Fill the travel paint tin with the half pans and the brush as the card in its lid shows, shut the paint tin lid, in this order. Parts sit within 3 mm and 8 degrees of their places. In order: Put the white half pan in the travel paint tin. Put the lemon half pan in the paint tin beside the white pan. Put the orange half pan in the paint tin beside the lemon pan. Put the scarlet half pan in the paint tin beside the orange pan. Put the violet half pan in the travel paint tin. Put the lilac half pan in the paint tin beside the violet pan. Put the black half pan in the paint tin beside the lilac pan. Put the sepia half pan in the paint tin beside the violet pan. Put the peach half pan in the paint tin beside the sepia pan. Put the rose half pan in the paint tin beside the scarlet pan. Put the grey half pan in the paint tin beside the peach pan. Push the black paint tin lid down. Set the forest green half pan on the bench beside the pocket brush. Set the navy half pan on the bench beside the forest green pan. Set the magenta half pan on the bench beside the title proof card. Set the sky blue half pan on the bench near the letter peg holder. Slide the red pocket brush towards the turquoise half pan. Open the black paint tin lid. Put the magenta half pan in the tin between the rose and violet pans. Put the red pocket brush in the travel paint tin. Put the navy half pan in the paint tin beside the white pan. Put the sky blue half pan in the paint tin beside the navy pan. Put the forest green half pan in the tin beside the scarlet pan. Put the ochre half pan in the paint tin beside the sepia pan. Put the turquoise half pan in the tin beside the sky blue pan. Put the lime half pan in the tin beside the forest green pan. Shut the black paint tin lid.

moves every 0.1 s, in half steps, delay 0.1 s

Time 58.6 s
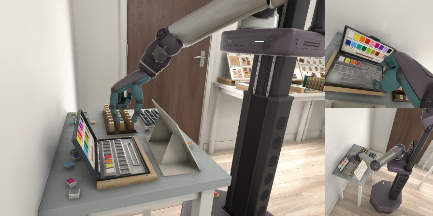C516 R478545388502600493400502501016t515525624i515568625m507543574r490540566l478539560e575448364

R565436620505556498500e517396515
R567458620504556497500
R565494620505558498500
R561530613505558498500
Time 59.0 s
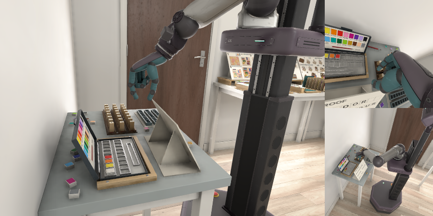C516 R488535406501600495405503531016t515525624i515568625m507543574r490540566l478539560e578434366

R558568601507558499500
R555594588504556500500
R552614576506556501500
R550624566504554500500
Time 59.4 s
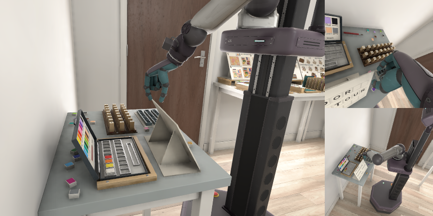C516 R497545421500600497419502559016t515525624i515568625m507543574r490540566l478539560e571438366

R544622556504548500500
R540612546504542500500
R529578532503528499500
hold
